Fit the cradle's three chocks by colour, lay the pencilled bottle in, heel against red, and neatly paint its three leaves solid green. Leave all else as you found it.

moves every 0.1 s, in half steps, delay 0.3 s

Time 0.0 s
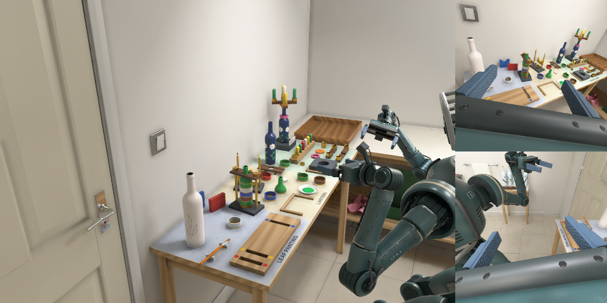C523 R644657629454516413412476542110e714708664 L580644548450518585587508549110e587705484

hold
B503501499
B511505495
B523511489
B534516484
B542519480
B549522476
B554524474
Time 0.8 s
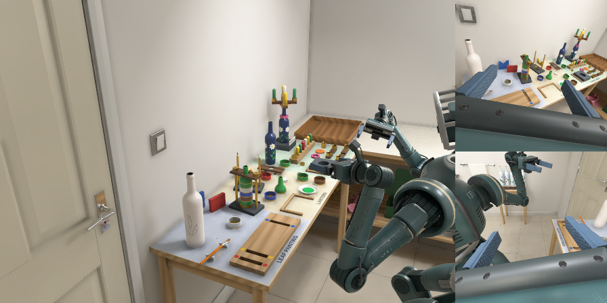C523 R639657633452516414413476544110e711708665 L573644553452518586588508547110e581705488

B557525474
B557525473
B554524474
B550522476
B545520479
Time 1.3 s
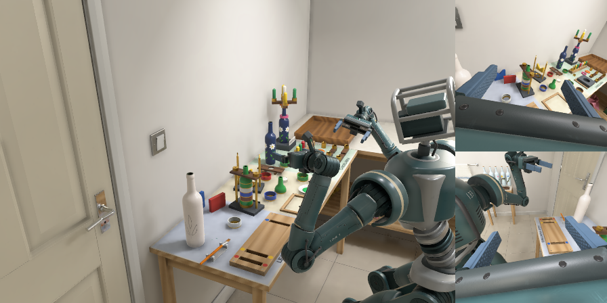C523 R618657651444516419418476552110e693708676 L545644578461518590592508539110e548705511

B536516483
B526512487
B515507492
hold
hold
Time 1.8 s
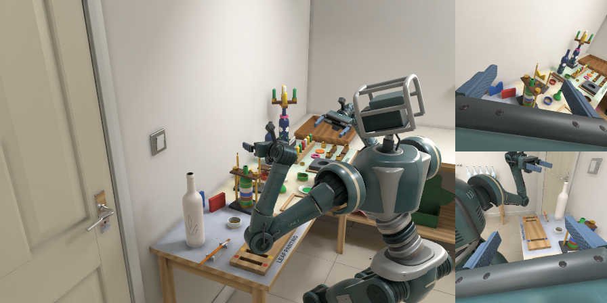C523 R602657668437516424422477559110e678708688 L523645602468518593595508531110e519705536

hold
hold
hold
hold
hold
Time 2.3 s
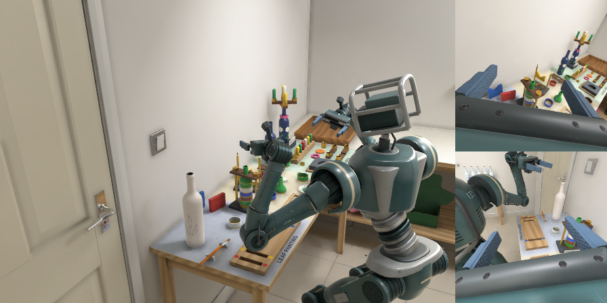C523 R601657670437516424423476559110e676708689 L522644604469518593595508530110e515705540

L497500500
L492500504497502503500
L485500506496502507500
L478500511495502509500e498502512
L470502514493504512500e497502516
L463502516490504515500e497502516
L457506521488504518500e497502516
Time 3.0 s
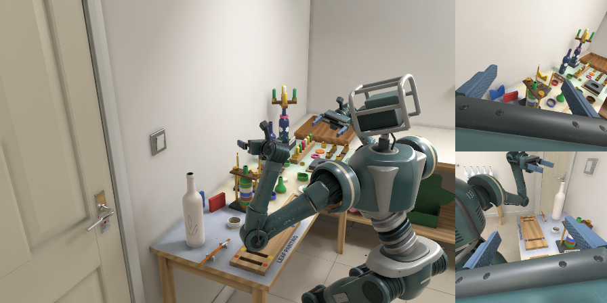C523 R601657670437516424423476559110e676708689 L519644605469519593595512529110e515705540

L453510526486506520500e496502517
L446516534484508523500e496504520
L441520537481508526500e497502523
L440528541479510529500e498502524
L438536547475512531500e497502529
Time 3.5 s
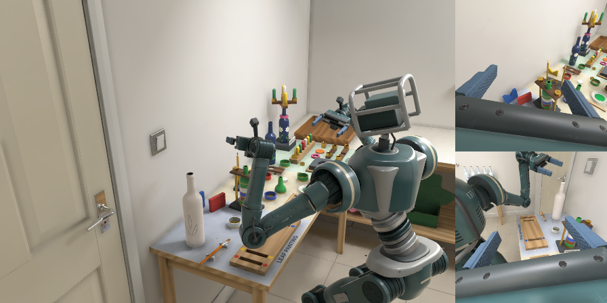C523 R601657670437516424423476559110e676708689 L508646611471525593593530521110e514705545

L437544552470514533500e496500530
L437554557468516536500e496500533
L440564560465518539500e497500532
L443570559463522539500e497500532
L449576559460524539500e498498534
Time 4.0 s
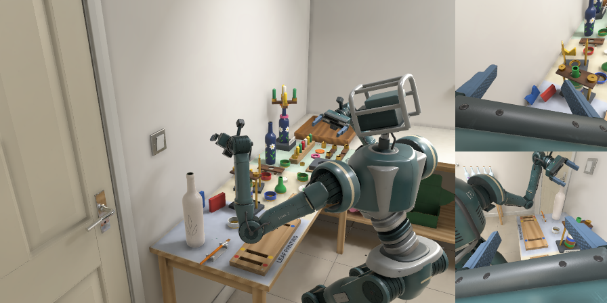C523 R601657670437516424423476559110e676708689 L490656624473539588581558499110e513706552

L453580557458526541500e499498533
L458584554457530540500e499496533
L462586549455532538500e499494530
L464588543455534538500e499494530
L469584534454536537500e500494528
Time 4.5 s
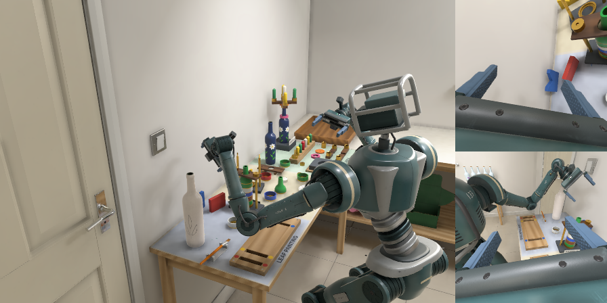C523 R601657670437516424423476559110e676708689 L476677640474560575549575457110e512705561

L474580528455538536500e500492528
L475576524455538533500e501492527
L476570517457536530500e501492527
L481562510460536527500e501492524
L482556506461534522500e501492521
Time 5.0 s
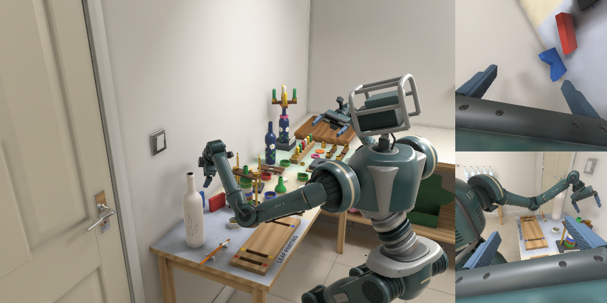C523 R601657670437516424423476559110e676708689 L467700651472580554502556417110e512703570

L483548502465530520500e500492518
L486540499468526517500e502494517
L487532497473522514500
L490526497478520511500
L491518498484514507500
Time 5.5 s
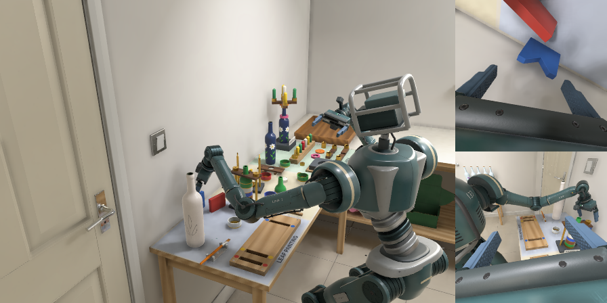C523 R601657670437516424423476559110e676708689 L462716653467589532465519408110e512701576

L494510498488510505500
L497506497
L498502499
L500502500500500500500
hold
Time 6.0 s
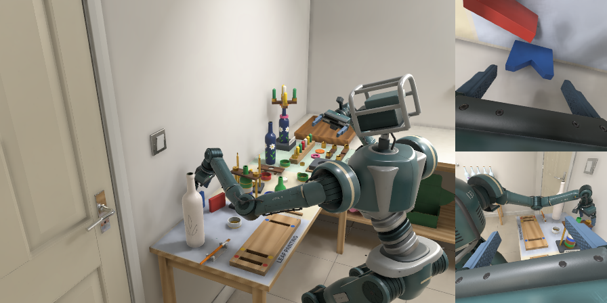C523 R601657670437516424423476559110e676708689 L459721652463591521451500413110e512699579

L500500500
L500502500500500500496
L502512504
L505526507e498500493
L498544509e501506493
L489556507e506514499
L489560507
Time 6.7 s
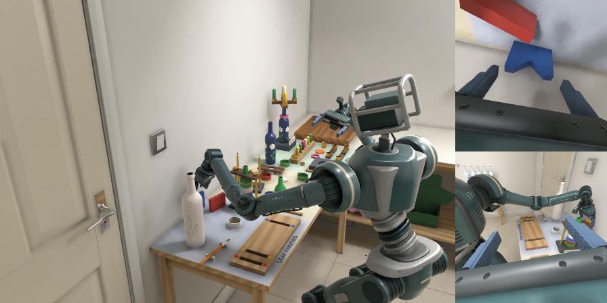C523 R601657670437516424423476559110e676708689 L459723653463591521450500413106e512699579

L489550507
L491536505e500500500
L495524503e497494497
L497510500
hold
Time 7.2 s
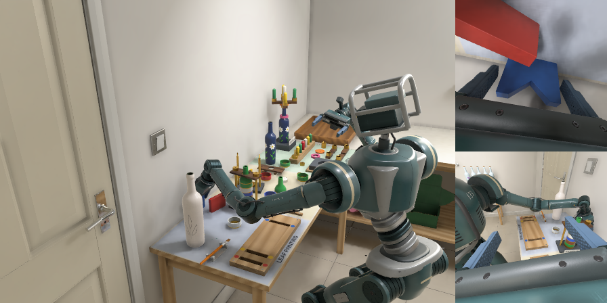C523 R601657670437516424423476559110e676708689 L457737655463591521450500413106e514702579

hold
L500500500500500500460
L500500500500500500460
L500500500500500500460
L500500500500500500460
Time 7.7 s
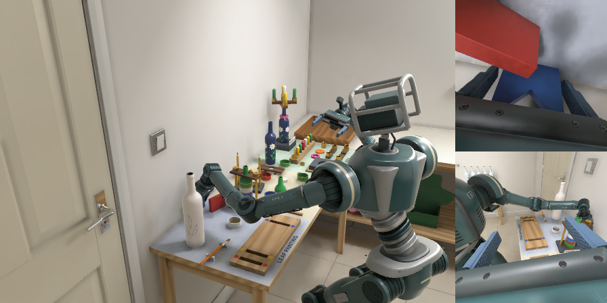C523 R601657670437516424423476559110e676708689 L457740655463591521450500413106e513701578

L500500500500500500460
L500500500500500500490
L500498500500500500490
L500486500500500500490
L500466500
L508442496501496498500
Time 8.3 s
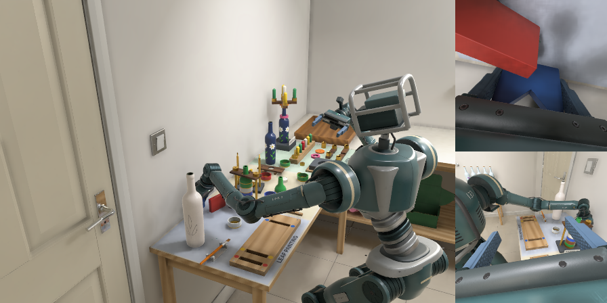C523 R601657670437516424423476559110e676708689 L457740655463591521450500413089e513701578

L519420490500490497500
L530408483499486494500
L536404478499484494500e493478499
L538406476499482494500e490468500
L541404479499480494500e485446490
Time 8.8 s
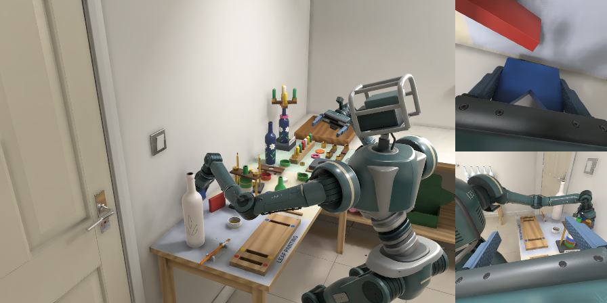C523 R601657670437516424423476559110e676708689 L460725653464591519455501411089e511697578

L544408474499478494500e483436486
L554416469499476494500e486440483
L566430464498472493500e488442477
L578446456499468492500e490450471
L586470452499464492500e490448458
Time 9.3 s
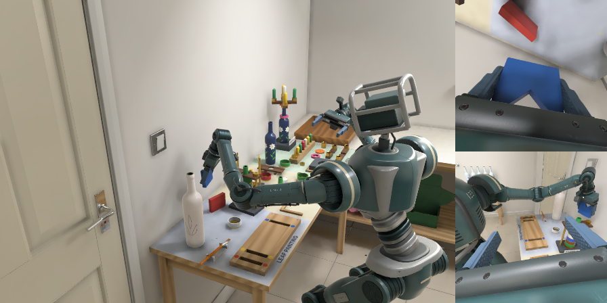C523 R601657670437516424423476559110e676708689 L471700646465593512473502404089e508685576

Re500500500 L592494451498462493500e494440451
L593510450497462495500e497450456
L594518448497464495500e501456462
L596526450497462495500e501466470
L596530452497458495500e503474484
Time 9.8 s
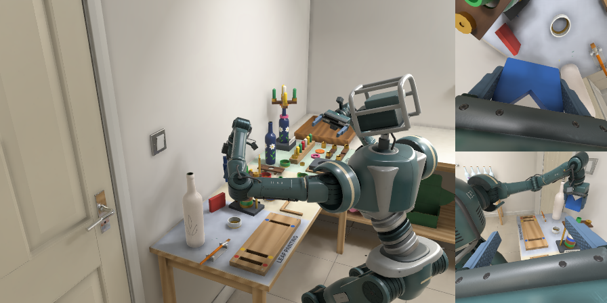C523 R601657670437516424423476559110e676708689 L494690634467594500505502400089e505670566

L591538459497456497500e503478497
L590548463496454499500e502480507
L587558470496452499500e505476522
L580568478496450502500e508472535
L575576484493450505500e507474548
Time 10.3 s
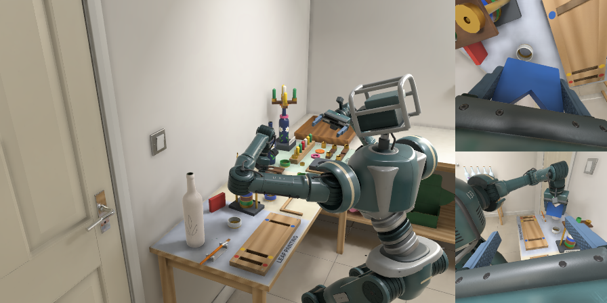C523 R601657670437516424423476559110e676708689 L519699621471595486543500409089e506661560

L570578488493448505500e509492559
L561578488495452506500
L550574489495460506500
L534564494496474505500
L514550499
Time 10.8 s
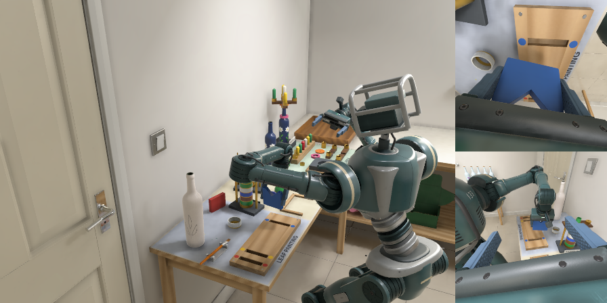C523 R601657670437516424423476559110e676708689 L540718615478592468579499439089e508656571

L503530500500498500500
hold
hold
L502500501
hold
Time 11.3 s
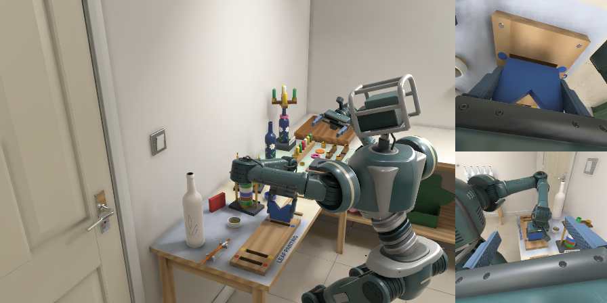C523 R601657670437516424423476559110e676708689 L546732614480591463588500453089e508662580

L500500500
L497500495497500503500
L496502492495502503500
hold
L498500499
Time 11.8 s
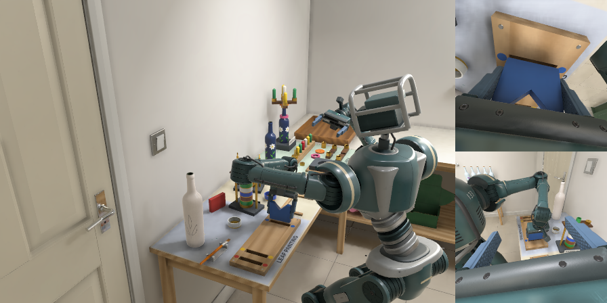C523 R601657670437516424423476559110e676708689 L546732614480591463588500452089e508662580

hold
hold
L500506500
L498510499
L498510499
L500510500
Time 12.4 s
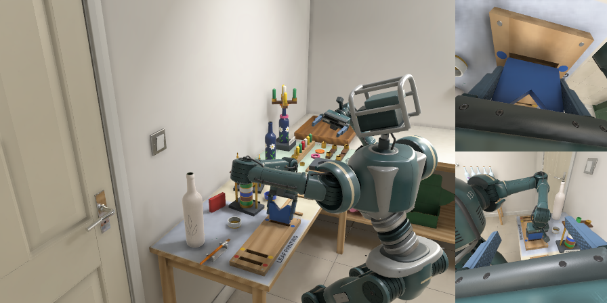C523 R601657670437516424423476559110e676708689 L545732613479590461587500452089e508662580

L500510500
L500508500
L500510500
L500514500
L500520500
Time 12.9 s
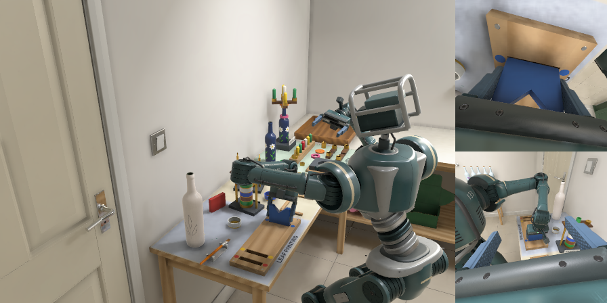C523 R601657670437516424423476559110e676708689 L545735613479590461588500452089e508664581

L498524499
L497522497
L497522497
L497524497
L497518497
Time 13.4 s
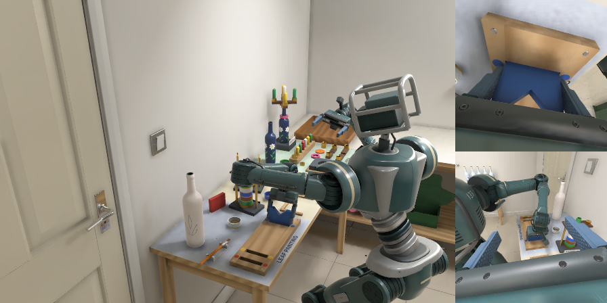C523 R601657670437516424423476559110e676708689 L545738613478589461587500452090e508665582

L498504499e500494500
L500496500
L500494500
hold
hold
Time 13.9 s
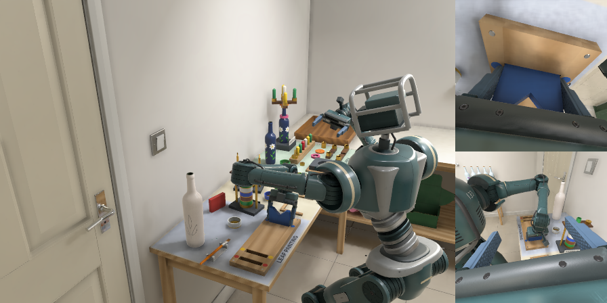C523 R601657670437516424423476559110e676708689 L545739613478590461587500451089e508665582

hold
L500498500
L498506499
L498516499
L497526497
L498526496
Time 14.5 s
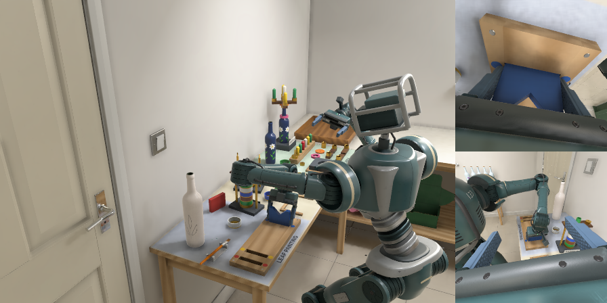C523 R601657670437516424423476559110e676708689 L545739612479590461587500452089e508665581

L497522497
L498508499
L500496500
L500492500
hold
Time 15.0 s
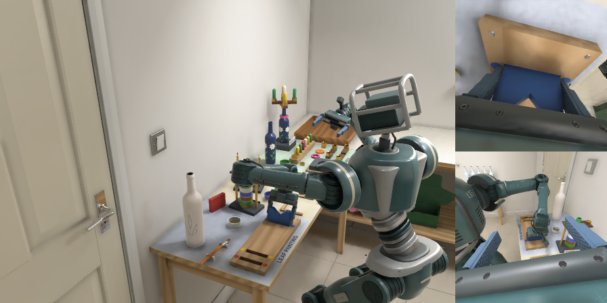C523 R601657670437516424423476559110e676708689 L545739612478589461587500452089e508665582

hold
hold
L499484502
L500472500
L500474500499500502500
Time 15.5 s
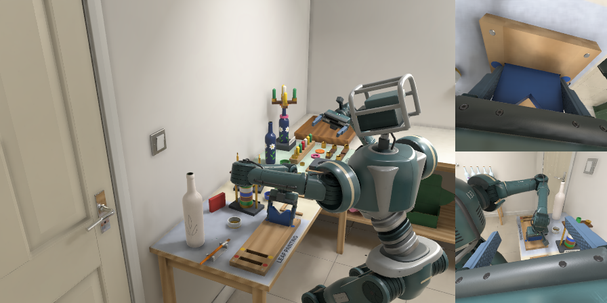C523 R601657670437516424423476559110e676708689 L545739612479590461588500452089e508665581

L502482501496502502500
L502492501
hold
hold
hold
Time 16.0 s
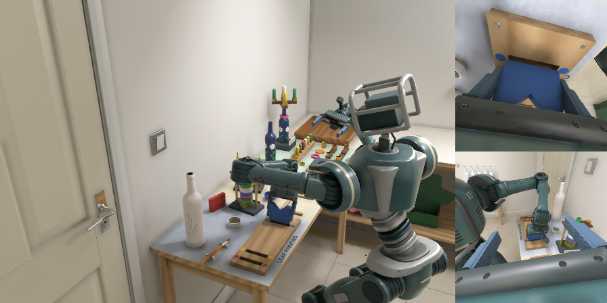C523 R601657670437516424423476559110e676708689 L545734613478589460587499451089e508663581

hold
hold
hold
L501502498
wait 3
L500504500
L499508502
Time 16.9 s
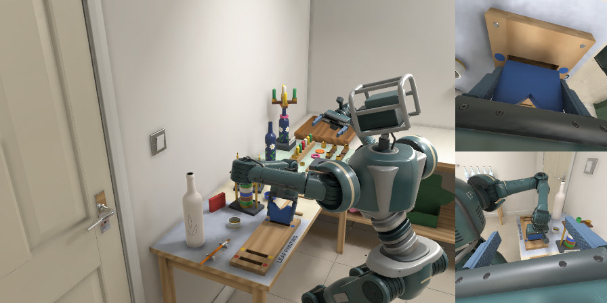C523 R601657670437516424423476559110e676708689 L545734612478589460587499451089e508663581

L499510502
L500508500
L500508500
L500510500
L500512500
L500514500
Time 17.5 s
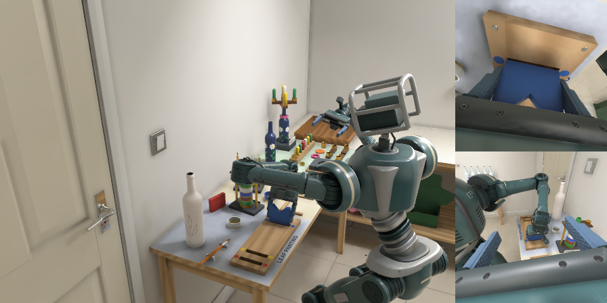C523 R601657670437516424423476559110e676708689 L545736612478589460587499451089e508664582

L498520499
L500522497
L500522497
L498524496500500500500
hold
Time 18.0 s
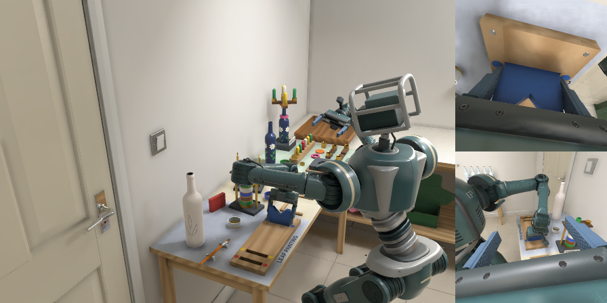C523 R601657670437516424423476559110e676708689 L545739613478589460587499451089e508666582

L498522496
L500514497
L498504499
L500502500
hold
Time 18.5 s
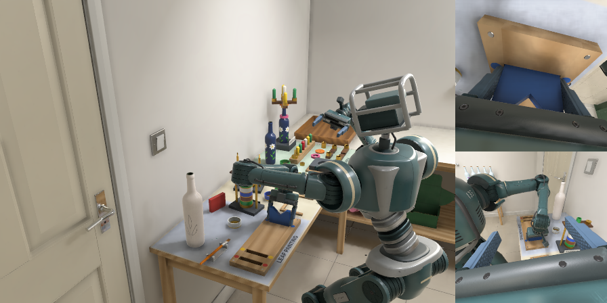C523 R601657670437516424423476559110e676708689 L545739613477589460587500451089e509666583

hold
hold
L500502500500500500514
hold
hold
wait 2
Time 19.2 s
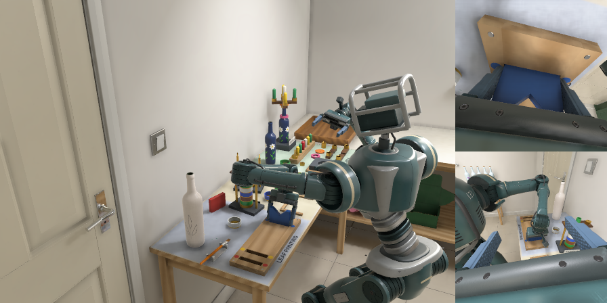C523 R601657670437516424423476559110e676708689 L545739613478589460587500451089e509666583

hold
L500502497
hold
L500492497e500492497
L498476499e499480494
L499452502501500498500
L499430502
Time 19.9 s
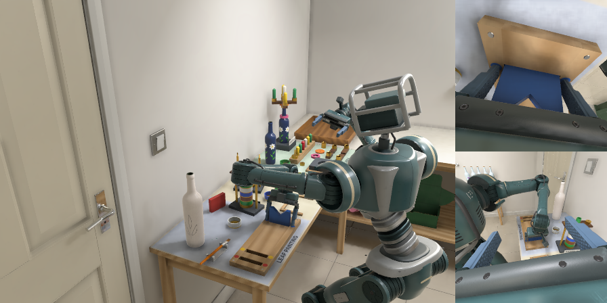C523 R601657670437516424423476559110e676708689 L545739613478589460587500451103e509666583

L493418505504502495500
L484414510508504491500
L473414514511506486500
L465416518515508481500
L454424524518510481500
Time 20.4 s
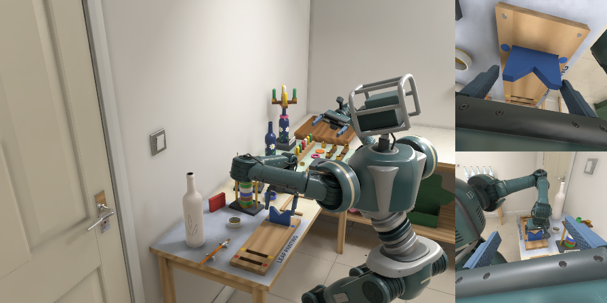C523 R601657670437516424423476559110e676708689 L545725613479590462587499450103e508659578

L442438533519510480500e498494452
L427456538518508481500e499498463
L419476542516508484500
L415496544515508489500
L413510545512506492500
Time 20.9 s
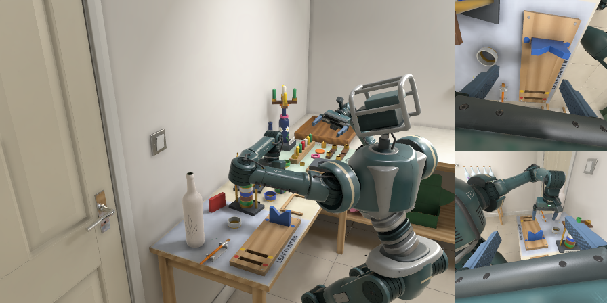C523 R601657670437516424423476559110e676708689 L533703619493597477582493443103e507654563

L412518544512504492500
L412524544511504493500
L415528544511506493500
L417530548513506490500
L422536550517508488500
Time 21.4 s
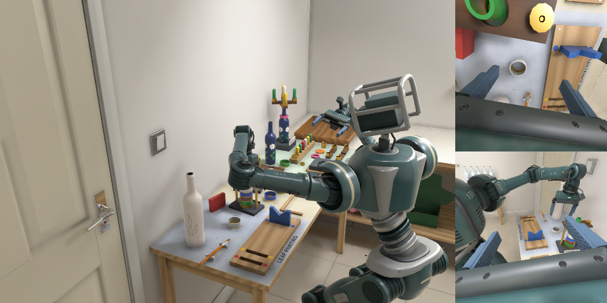C523 R601657670437516424423476559110e676708689 L510702631505599490577490437103e506657562

L427542551521510487500
L437552554527512483500
L453560557535514480500
L466558550534512481500
L479546537527510486500
